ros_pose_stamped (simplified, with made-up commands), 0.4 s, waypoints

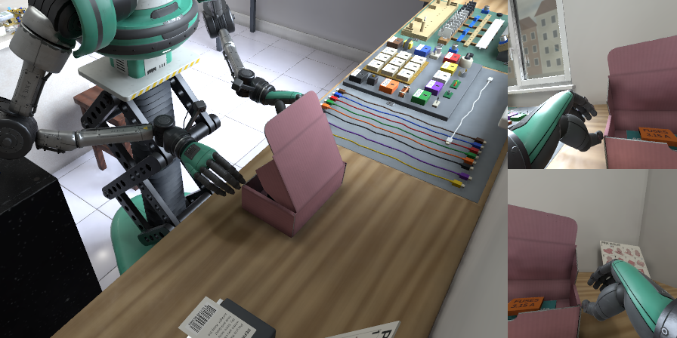R 407 -129 866, 76 24 -60, 63 -49 60, 29, tips 15 24 124, 21 69 126, 5 69 125, -12 69 121, -28 71 109. L 420 139 864, 74 -32 -60, -67 -42 -61, 30, tips 15 -24 125, 21 -69 126, 4 -69 125, -12 -69 122, -27 -72 109. Base. Camera 846 -684 1535, -43 61 -67, 81 59 2
right_pose: {position: {x: 0.4070, y: -0.1293, z: 0.8661}, orientation: {x: 0.749, y: 0.490, z: 0.429, w: 0.122}}
right_gripper: {position: 0.0294}
right_thumb: {thumb_x: 0.0151, thumb_y: 0.0244, thumb_z: 0.1245}
right_index: {index_x: 0.0210, index_y: 0.0688, index_z: 0.1257}
right_middle: {middle_x: 0.0045, middle_y: 0.0689, middle_z: 0.1250}
right_ring: {ring_x: -0.0123, ring_y: 0.0694, ring_z: 0.1214}
right_little: {little_x: -0.0276, little_y: 0.0715, little_z: 0.1094}
left_pose: {position: {x: 0.4201, y: 0.1388, z: 0.8643}, orientation: {x: -0.721, y: 0.527, z: -0.438, w: 0.100}}
left_gripper: {position: 0.0298}
left_thumb: {thumb_x: 0.0153, thumb_y: -0.0242, thumb_z: 0.1247}
left_index: {index_x: 0.0208, index_y: -0.0692, index_z: 0.1255}
left_middle: {middle_x: 0.0045, middle_y: -0.0689, middle_z: 0.1250}
left_ring: {ring_x: -0.0119, ring_y: -0.0692, ring_z: 0.1215}
left_little: {little_x: -0.0274, little_y: -0.0715, little_z: 0.1091}
base: {forward: 0.0000, left: 0.0000, turn_left: 0.000}

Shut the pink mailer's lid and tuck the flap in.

right_pose: {position: {x: 0.4082, y: -0.1467, z: 0.8800}, orientation: {x: 0.693, y: 0.554, z: 0.409, w: 0.211}}
right_gripper: {position: 0.0402}
right_thumb: {thumb_x: 0.0151, thumb_y: 0.0164, thumb_z: 0.1245}
right_index: {index_x: 0.0211, index_y: 0.0768, index_z: 0.1257}
right_middle: {middle_x: 0.0035, middle_y: 0.0769, middle_z: 0.1250}
right_ring: {ring_x: -0.0123, ring_y: 0.0774, ring_z: 0.1214}
right_little: {little_x: -0.0276, little_y: 0.0794, little_z: 0.1094}
left_pose: {position: {x: 0.4300, y: 0.1576, z: 0.8680}, orientation: {x: -0.693, y: 0.592, z: -0.379, w: 0.159}}
left_gripper: {position: 0.0404}
left_thumb: {thumb_x: 0.0153, thumb_y: -0.0162, thumb_z: 0.1247}
left_index: {index_x: 0.0208, index_y: -0.0772, index_z: 0.1255}
left_middle: {middle_x: 0.0045, middle_y: -0.0769, middle_z: 0.1260}
left_ring: {ring_x: -0.0129, ring_y: -0.0772, ring_z: 0.1215}
left_little: {little_x: -0.0275, little_y: -0.0795, little_z: 0.1091}
base: {forward: -0.0005, left: -0.0001, turn_left: 0.000}
